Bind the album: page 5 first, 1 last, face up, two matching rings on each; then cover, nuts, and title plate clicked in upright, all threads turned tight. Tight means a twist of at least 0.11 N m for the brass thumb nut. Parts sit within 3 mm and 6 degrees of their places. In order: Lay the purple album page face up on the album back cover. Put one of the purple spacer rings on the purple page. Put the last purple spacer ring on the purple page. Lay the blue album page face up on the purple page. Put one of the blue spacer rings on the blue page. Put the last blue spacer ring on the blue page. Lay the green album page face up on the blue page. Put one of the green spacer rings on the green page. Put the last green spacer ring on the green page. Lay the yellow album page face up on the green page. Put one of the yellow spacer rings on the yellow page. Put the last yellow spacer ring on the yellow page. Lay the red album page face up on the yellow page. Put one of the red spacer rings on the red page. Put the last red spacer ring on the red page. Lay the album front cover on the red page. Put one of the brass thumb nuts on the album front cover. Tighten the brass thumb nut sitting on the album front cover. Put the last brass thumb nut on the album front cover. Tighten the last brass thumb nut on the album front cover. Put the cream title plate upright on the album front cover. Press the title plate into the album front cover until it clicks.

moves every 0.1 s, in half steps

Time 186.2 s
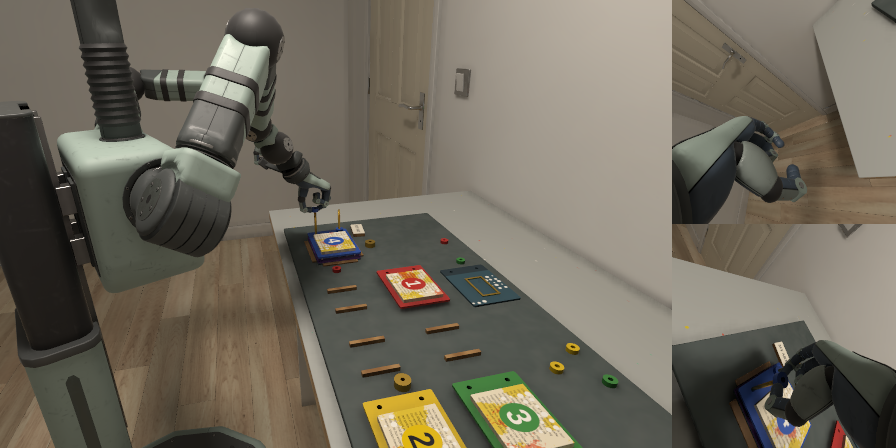C523 R485597492500600500584500555007t515525590i515551591m505538552r491536547e467500429 L446585565500600500431500428017t514481590i514440591m506464563r492466556e365523533

R500502496
R501502498
R498502499e509510505
Re514510503
R499500497e517510502
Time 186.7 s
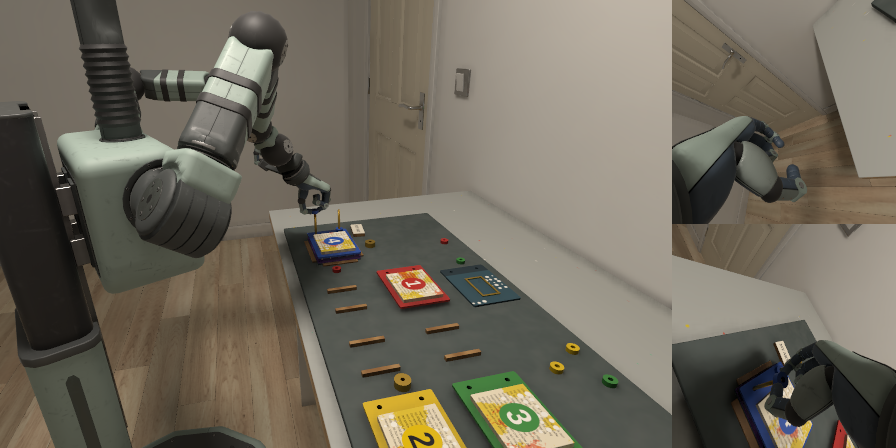C523 R485598492500600500584500554007t515525590i515551591m505538552r491536547e469501430 L446585565500600500431500428017t514481590i514440591m506464563r492466556e365523533

R499502497e516510504
R499502497e511508504
hold
hold
R499508497
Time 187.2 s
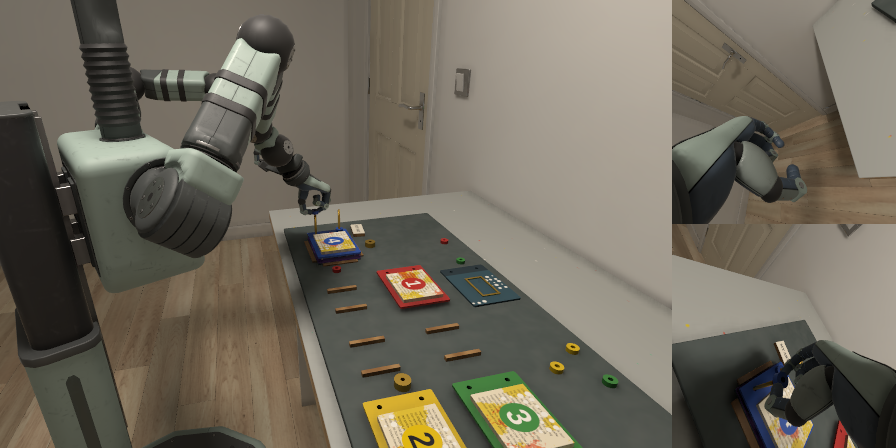C523 R485598492500600500584500555007t515525590i515551591m505538552r491536547e471502430 L446585565500600500431500428017t514481590i514440591m506464563r492466556e365523533

R499520497
R499532497e515526519
R499538497e525536521
R499540497e523536520
R499534497e522534519
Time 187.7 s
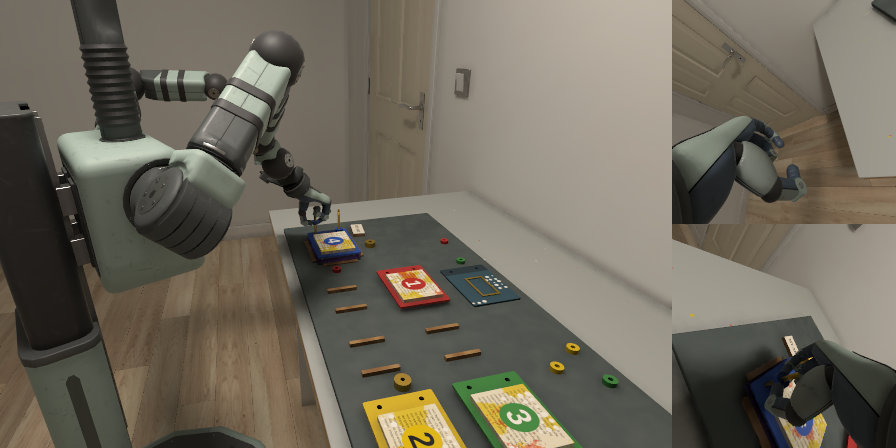C523 R485607492500600500584500555007t515525590i515551591m505538552r491536547e475508434 L446585565500600500431500428017t514481590i514440591m506464563r492466556e365523533

R499526497e519530515
R499520497t501504499i501495498e517526511
R500514496t500501500i500498500e510518507
R501508498t500499500i500501500
hold
